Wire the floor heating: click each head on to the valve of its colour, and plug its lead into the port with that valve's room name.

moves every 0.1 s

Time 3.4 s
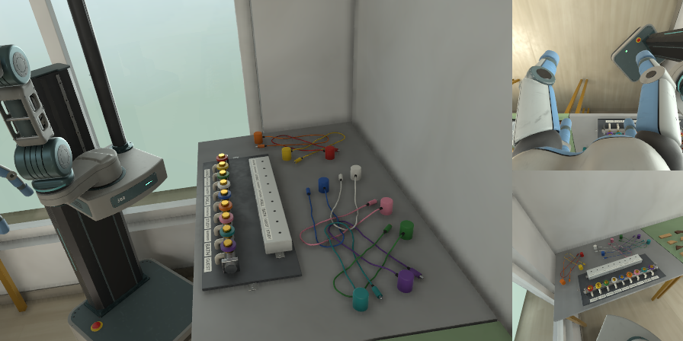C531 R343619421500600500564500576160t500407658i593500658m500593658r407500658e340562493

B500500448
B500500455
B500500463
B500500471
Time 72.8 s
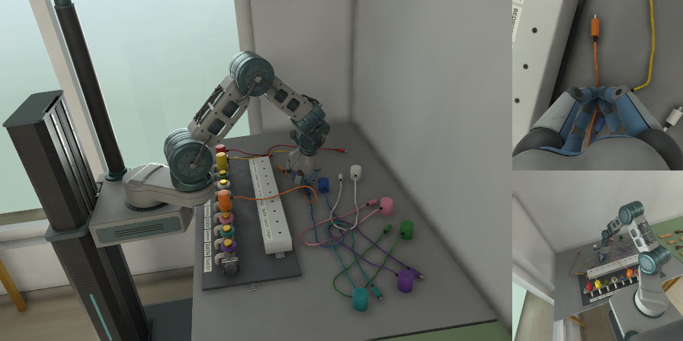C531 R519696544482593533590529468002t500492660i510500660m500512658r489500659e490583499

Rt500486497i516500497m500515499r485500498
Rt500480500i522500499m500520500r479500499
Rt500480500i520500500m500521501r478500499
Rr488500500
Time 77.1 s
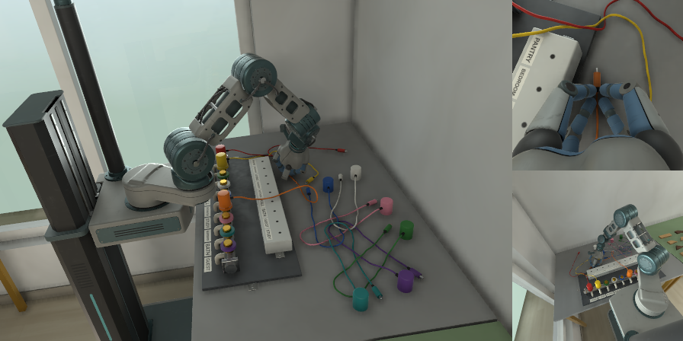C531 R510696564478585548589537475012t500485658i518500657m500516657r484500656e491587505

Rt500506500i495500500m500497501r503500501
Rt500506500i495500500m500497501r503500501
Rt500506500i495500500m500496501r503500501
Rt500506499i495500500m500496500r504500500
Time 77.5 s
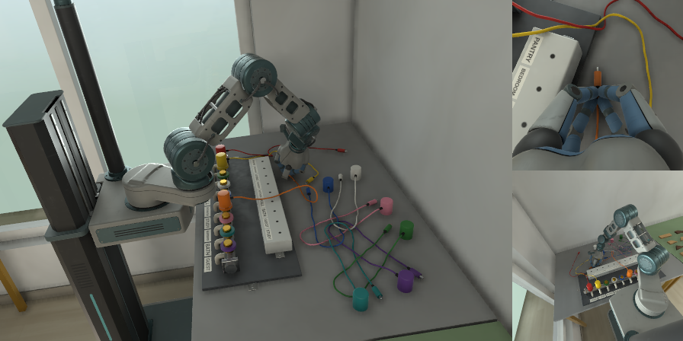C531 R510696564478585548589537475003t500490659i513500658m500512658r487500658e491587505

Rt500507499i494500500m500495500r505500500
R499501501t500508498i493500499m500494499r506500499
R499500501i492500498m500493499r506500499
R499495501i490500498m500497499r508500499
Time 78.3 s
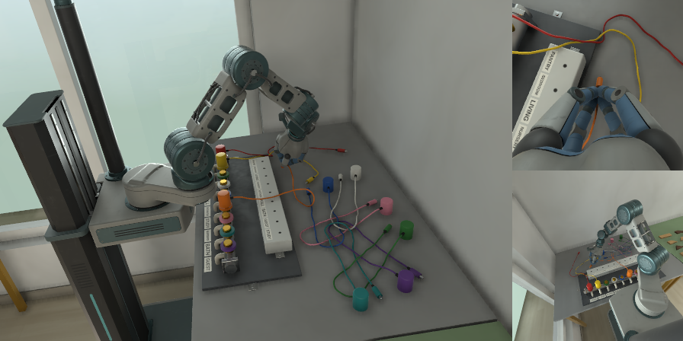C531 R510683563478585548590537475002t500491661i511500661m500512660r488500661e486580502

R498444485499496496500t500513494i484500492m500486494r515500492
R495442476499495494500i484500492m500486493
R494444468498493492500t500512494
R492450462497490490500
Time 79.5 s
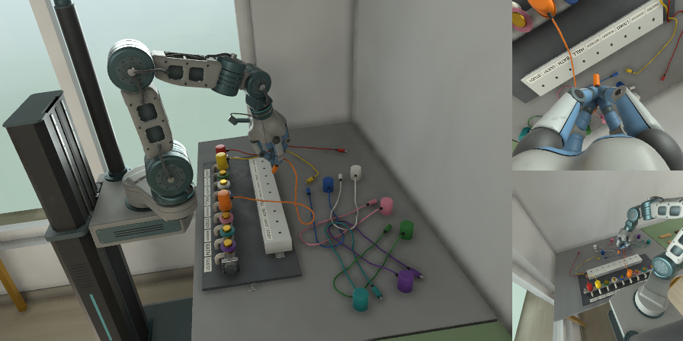C531 R500648502518596521587474542000t500492660i511500661m500511659r488500660e427562467

R487501435481475482500
R488504437482477483500e454505482
R488510442484481485500e462502484
R490518453487486486500e472499490
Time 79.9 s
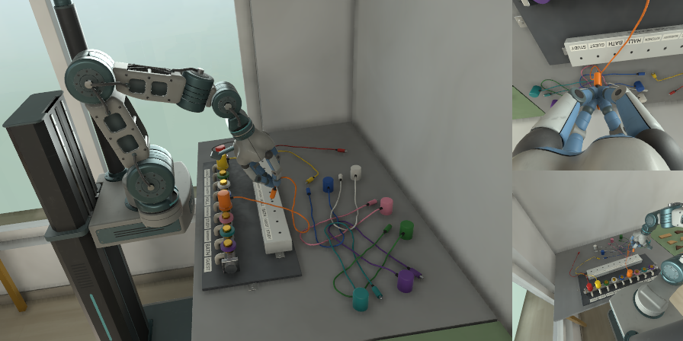C531 R497651476537593508562469572000t500492660i511500661m500511659r488500660e408564459

R493527468492492486500e483497495
R496532481496497486500e495494498
R497533492499500485500e505495501
R498527499501500486500e509497505
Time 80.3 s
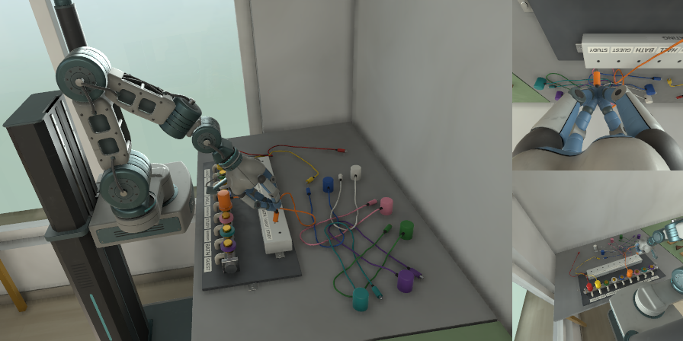C531 R496664469555583505551461577000t500492660i511500661m500511659r488500660e405562458

R498519501501500490500e509501506
R500511501501500494500e506501504
hold
hold
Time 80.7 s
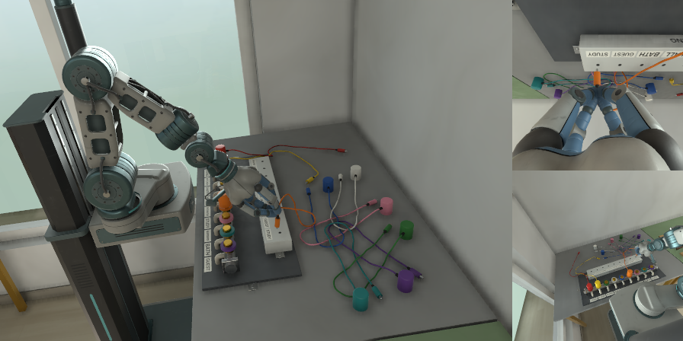C531 R495667469561579506548457576000t500492660i511500661m500511659r488500660e408562460

hold
hold
hold
hold
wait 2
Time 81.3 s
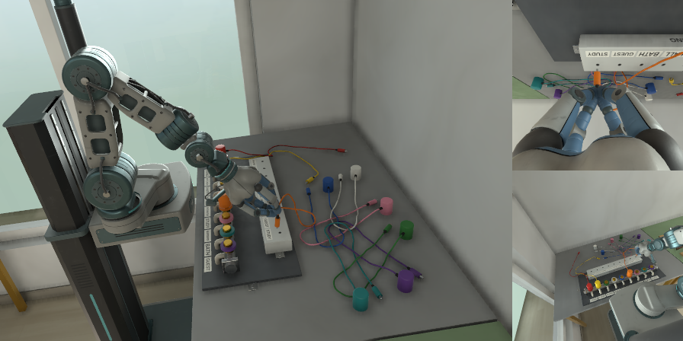C531 R496667469561579507548456576000t500492660i511500661m500511659r488500660e408562460

hold
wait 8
R501503500500500501500
R503506501500500502500
R505508501500500503500
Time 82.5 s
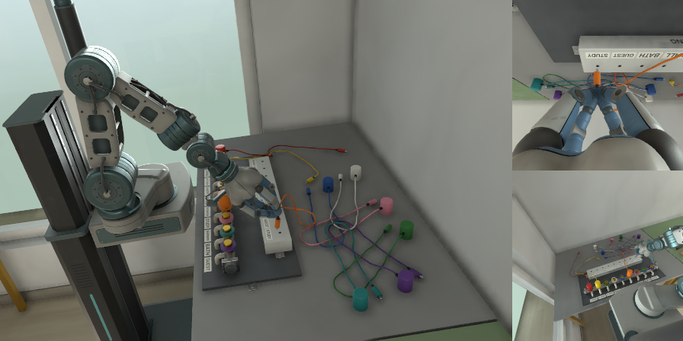C531 R496669470560580507549457576000t500492660i511500661m500511659r488500660e410563460

R505508501
R505507501500500501500e510504503
R506505501e507504503
R504504501e505504503
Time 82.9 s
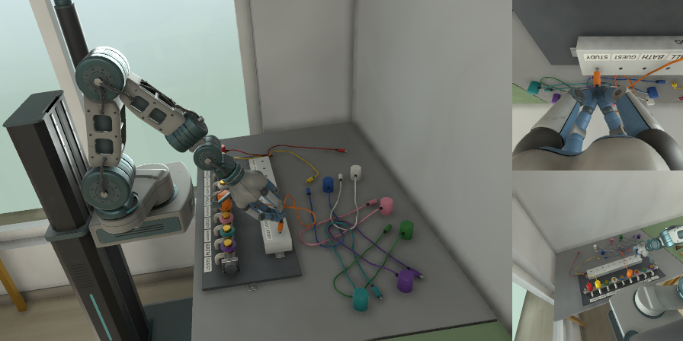C531 R498672470558581506550458576000t500492660i511500661m500511659r488500660e414564461

R504502500500500501500
R502500500499500506500
R502499500499500511500
R503499500499500514500
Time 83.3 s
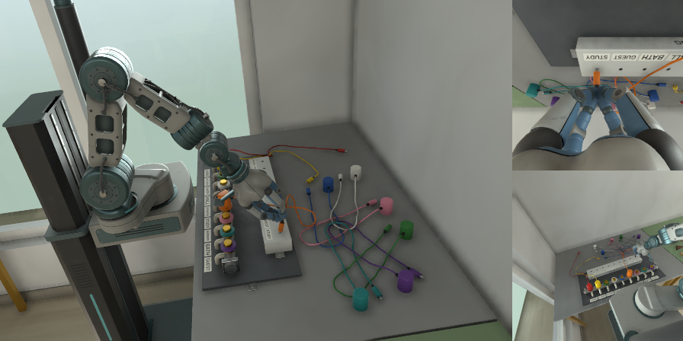C531 R499672470552586506553463577000t500492660i511500661m500511659r488500660e416564461

R502499500499500516500
R502498500498500518500
R503499500498500518500
R503500500499501518500
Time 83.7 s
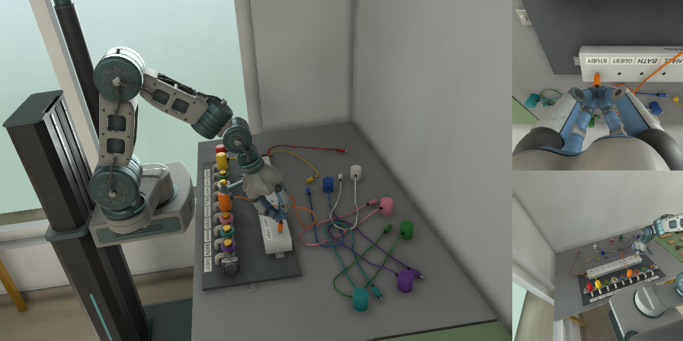C531 R500672470529596503560479577000t500492660i511500661m500511659r488500660e424565461

R502500500499501518500
R502500500498500516500
R502501501498500513500
R501501500499500508500
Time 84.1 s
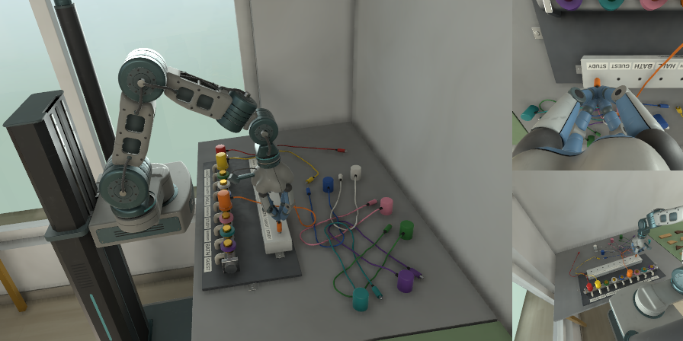C531 R500672470507600501563495577000t500492660i511500661m500511659r488500660e436567462

hold
hold
hold
hold
hold
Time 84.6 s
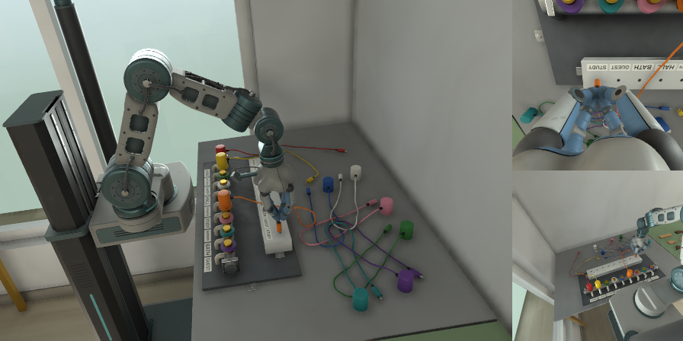C531 R500672470504600500563497577000t500492660i511500661m500511659r488500660e437567462

hold
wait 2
R500503500
R501506500
R502509500
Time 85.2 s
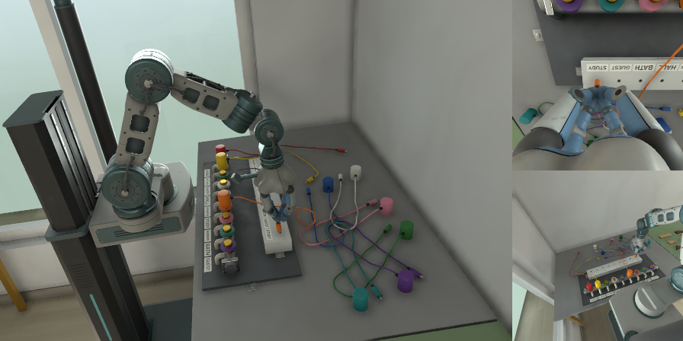C531 R500673470504600500563497577000t500492660i511500661m500511659r488500660e438568462

R501511501
R500513500
R500514500
R499513500
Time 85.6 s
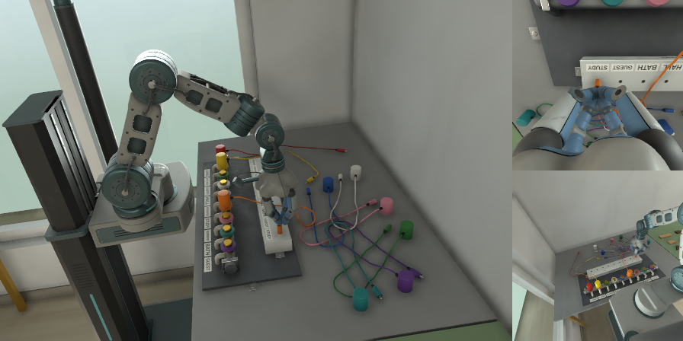C531 R501676470505600500563497577000t500493660i511500661m500510659r489500660e440568462

R498515501
R498516501
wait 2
R498513501t500507496i487500493m500491495r511500494
R498510501t500494498i501500496m500503497r498500496
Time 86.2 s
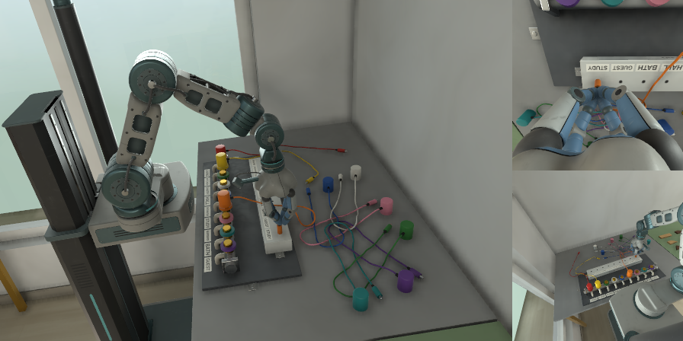C531 R501676470505600500563497577000t500493659i511500660m500510659r489500660e440568462

R498507501t500481499i516500497m500517499r484500498
R499501500t500477499i521500497m500522499r479500498
R500494500t500476499i518500499m500524500r481500499
R501487501t500489500m500519500r490500500
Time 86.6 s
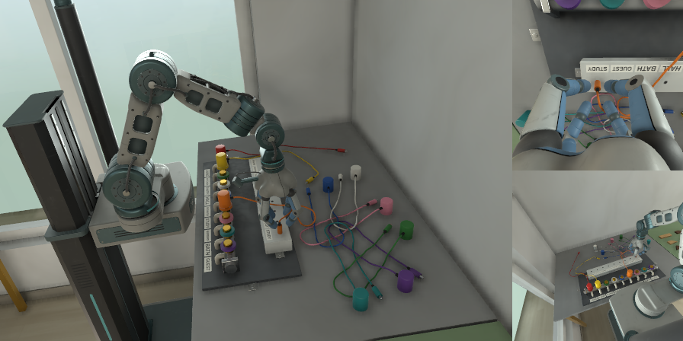C531 R500675470504600500563497577044t500468657i530500657m500531657r469500657e440568462

R503477506500499500500t500497500m500513500
R506470513500497501500
R512469526499493501500
R517473539498490502500m500496501
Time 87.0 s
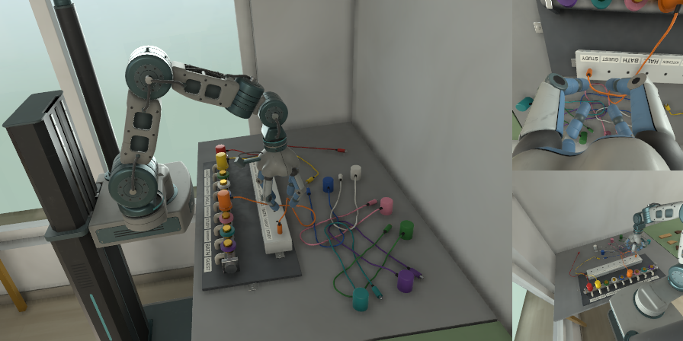C531 R504663478503600500558498582054t500467657i532500658m500540657r467500658e438566464

R521484550497486503500m500493501e526506520
R524494557497484504500m500493500e536510526
R526499560497482505500e541512531
R527500561497482505500e544514536
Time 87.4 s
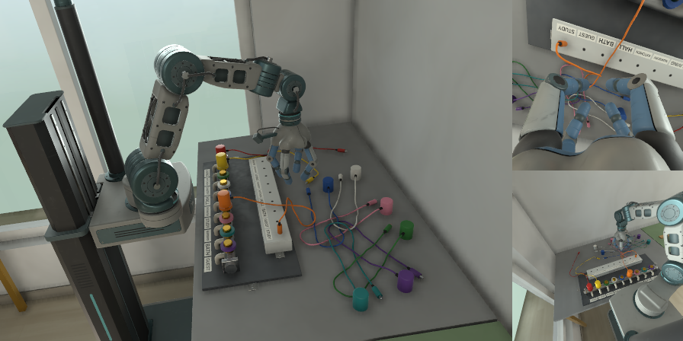C531 R513659502498600495536506593047t500468657i533500658m500533657r467500658e451569475

R526501560498482504500m500499500e542517538
R526502560498482504500
R526506558498483504500
R525512557499485504500
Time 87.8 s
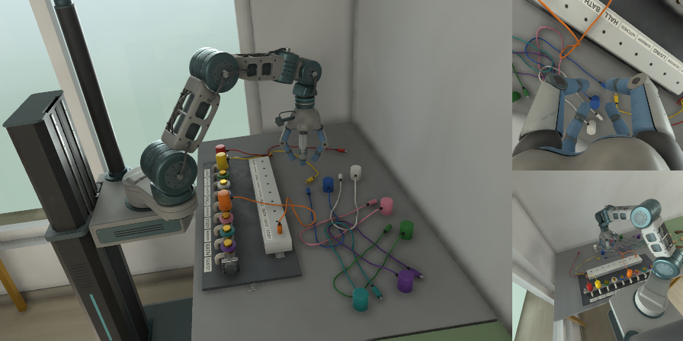C531 R523661527492599490511510599046t500468657i533500658m500533657r467500658e468577493

R523521553499487503500
R521530549499490503500
R520536546499492502500
R518537541499493503500
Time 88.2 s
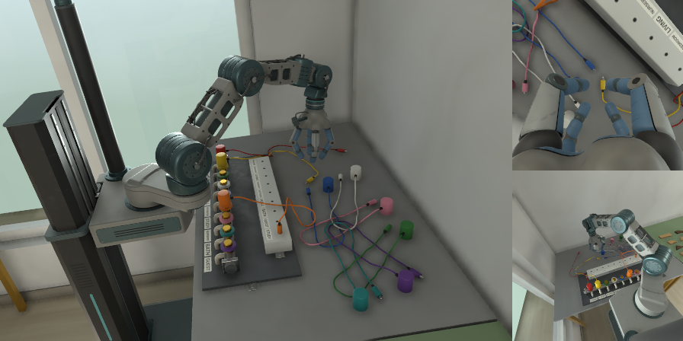C531 R532674548489599487496513599046t500468657i533500658m500533657r467500658e483589512

R514531531496495505500
R511524521493497506500
R506515511492498507500
R503508504491500507500
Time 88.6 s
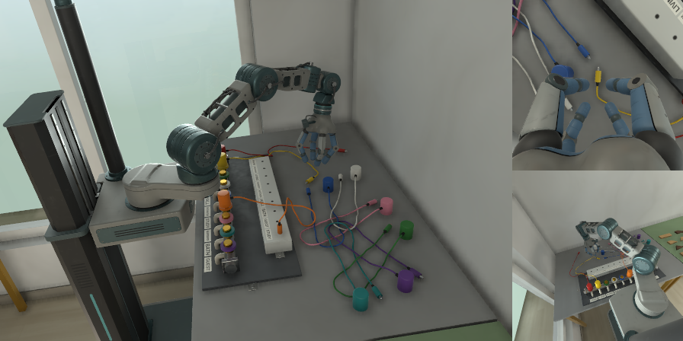C531 R535682556479595477490521597046t500468657i533500658m500533657r467500658e492600530

R504505501492500506500
R503504502494500504500
R496502499495500503500e498505545
R493500496e496503528
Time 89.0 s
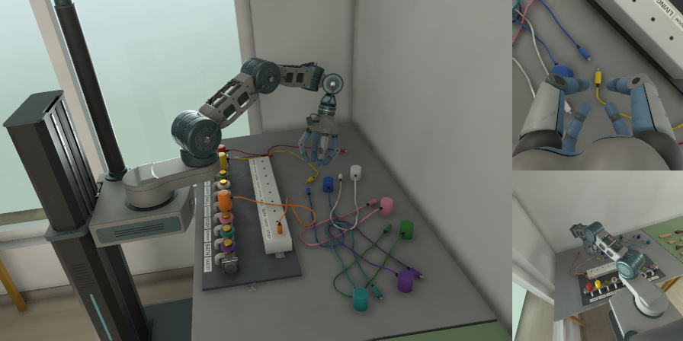C531 R535683557473592471489527596046t500468657i533500658m500533657r467500658e494602549

Re497500511
hold
hold
hold
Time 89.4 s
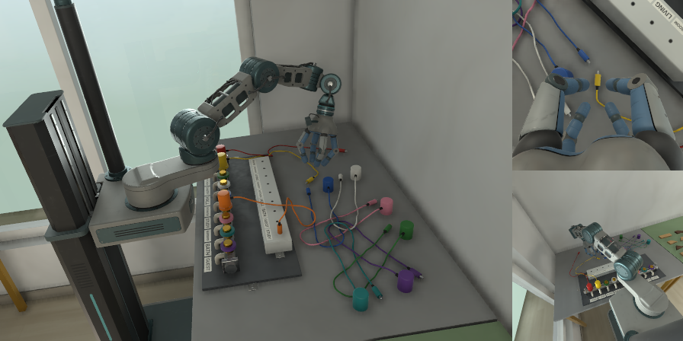C531 R535684556474591469488529595046t500468657i533500658m500533657r467500658e494602552

R500501499t500501500i499500500m500499500r502500500
R501507499t500505500i495500500m500495500r505500500e498497504
R501515499e498497505
R499523500t500504499i493500498m500493498r507500498
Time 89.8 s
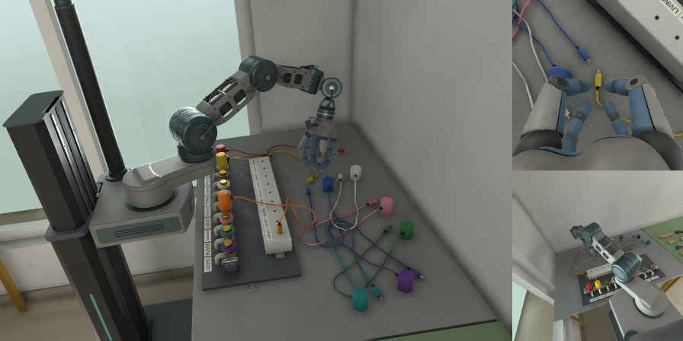C531 R535688556473591469488529595038t500472657i529500657m500529657r471500658e493602553

R500528499t500513494i480500491m500480491r521500490
R501522499500501500500t500501500i499500500m500499500r501500500
R501513500t500497502i504500502m500504502r495500502
R501505500
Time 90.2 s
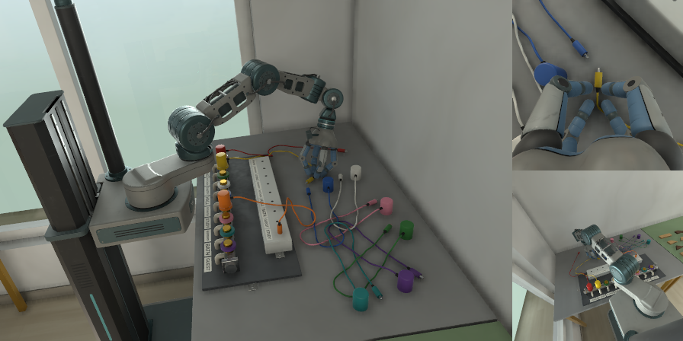C531 R535696556473591469489529595031t500474657i524500656m500524656r477500656e494605554

Ri505500502m500505502
R500501500m500504502
Rm500505502r495500502
Rt500505500i496500500m500499502r501500502
R500503500m500498501
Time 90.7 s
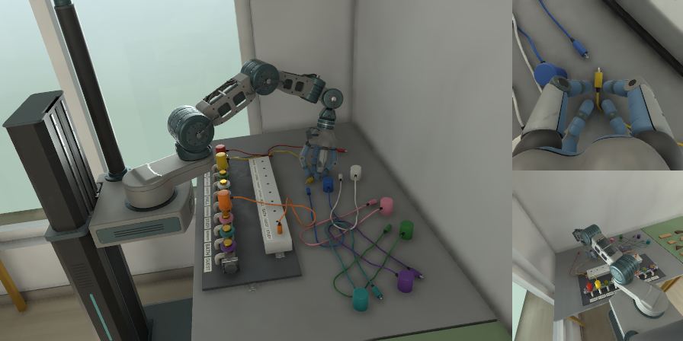C531 R535696556473591469489529595030t500475658i525500657m500524657r476500657e494605554

R500504500t500506500i495500500m500497501r503500501
Rt500506500i495500500m500497501r504500501
Rt500506500i495500500m500497501r503500501
Rt500506500i495500500m500497501r503500501
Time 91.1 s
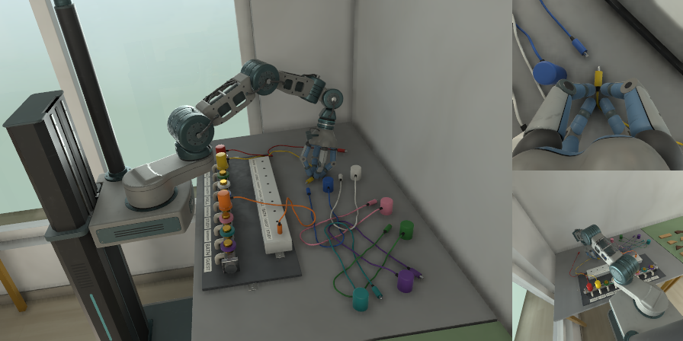C531 R535696556474592469489529595017t500482658i520500657m500518657r483500657e494605554

Rt500506500i495500500m500497501r503500501
Rt500506500i495500500m500497501r503500501
Rt500506500i495500500m500497501r504500501
Rt500506499i495500500m500496500r504500500
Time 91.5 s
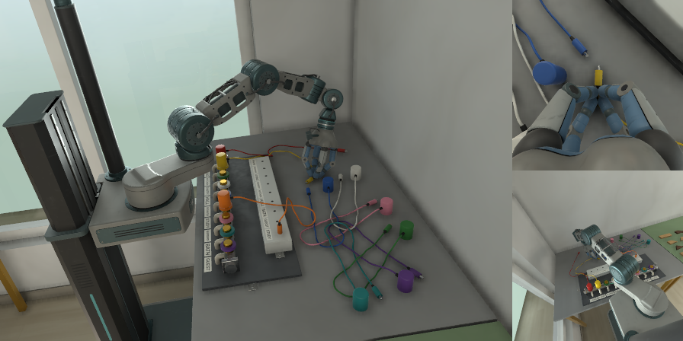C531 R535696556474591469489529595006t500489658i514500658m500514657r487500658e494605555

Rt500506499i495500500m500496500r505500500
Rt500506499i495500500m500495500r506500500
Rt500507499i494500499m500494499
R499501498t500508499i493500499m500493499r507500499
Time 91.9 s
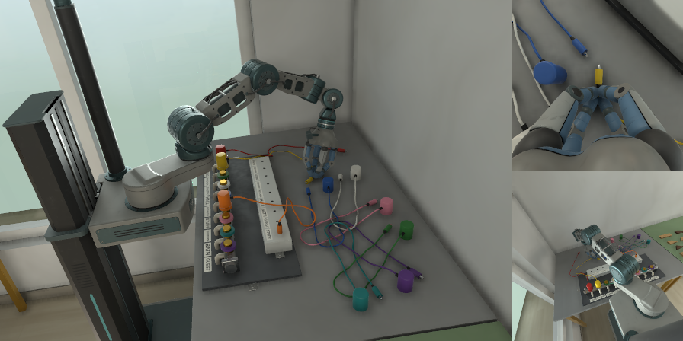C531 R535696556474592469489529595003t500491660i512500659m500513659r488500659e494605555

R499500498i492500498m500492498r503500498
R498496498i491500498m500491498
R498490498i489500498m500495498
R496481498t500510495i490500495m500491495r510500496
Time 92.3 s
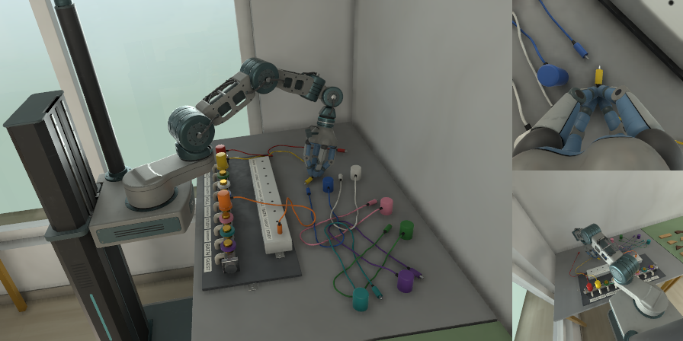C531 R535693555473591469489529595001t500492661i512500661m500512660r487500659e493603554

R493476498t500512494i486500492m500487493r515500494
R491473497t500512493m500487493
R491472497
R493478497
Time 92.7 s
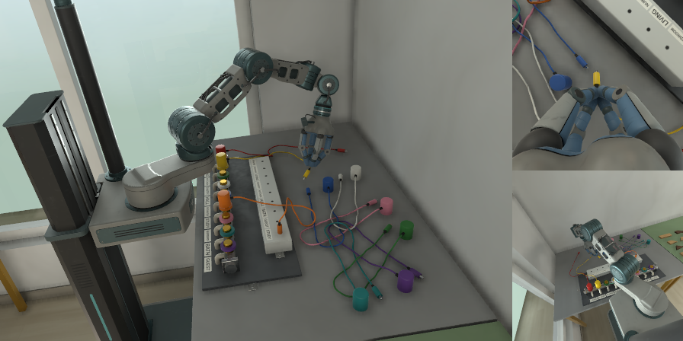C531 R531682554474592469489529595000t500492660i511500660m500511659r488500660e490595552

R495486497
R497494498t500512494
hold
hold
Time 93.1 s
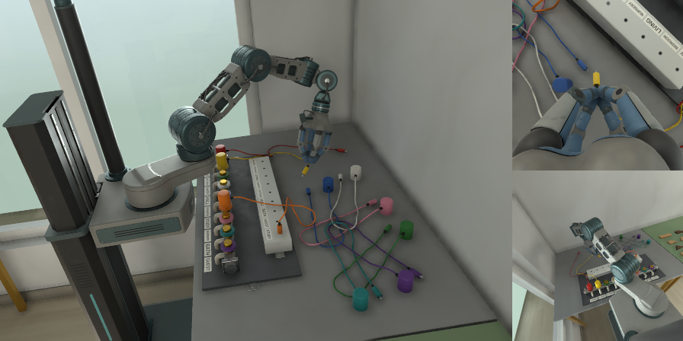C531 R530679554473591469489529595000t500492660i511500660m500511659r488500660e489593552

hold
hold
hold
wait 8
R499497499500503497500
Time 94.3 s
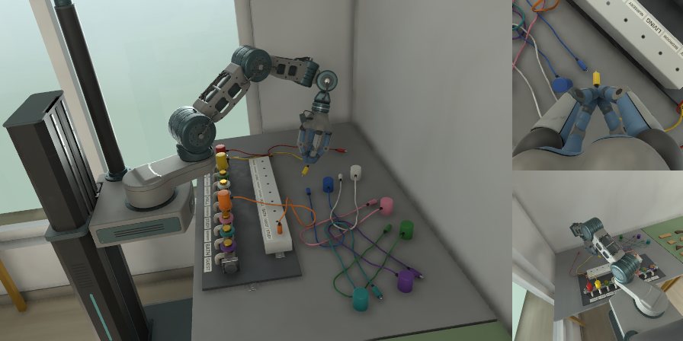C531 R530679554473591469490529595000t500492660i511500660m500511659r488500660e489593552

R497493499501507494500
R493488498503514490500
R492483496505520486500e466470492
R490480495507525484500
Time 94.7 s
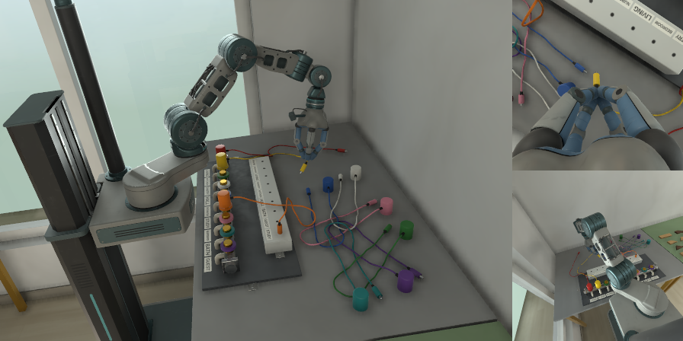C531 R528674553483596479516523596000t500492660i511500660m500511659r488500660e479583549

R489478495509527484500
R490479494510527486500
R491481494509524489500
R494486497507518492500
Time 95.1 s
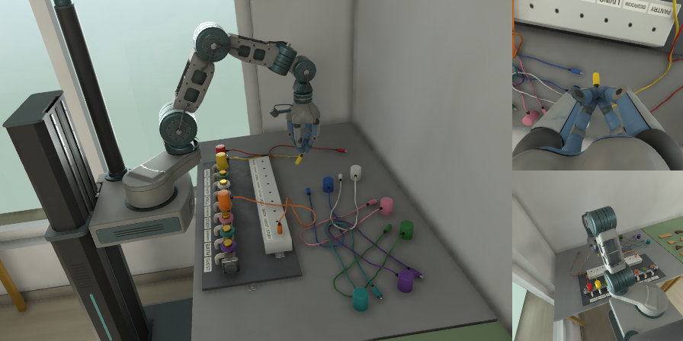C531 R524666551498600496552504585000t500492660i511500660m500511659r488500660e463572542

R497492498505512495500
R499497498
R500499499501502500500
hold
